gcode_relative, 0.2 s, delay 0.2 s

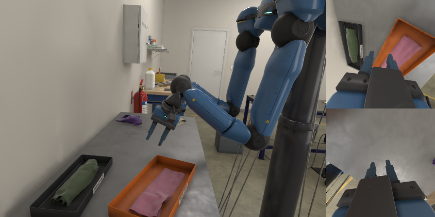R 440 -127 131, 20 0 -98, 85 -50 17, 30. L 493 194 162, 37 -2 -93, -93 5 -38, 40. Base. Camera 420 924 469, 6 -97 -24, -100 -8 5

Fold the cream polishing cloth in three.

M100 (base) 0.8 -26.7 -0.1
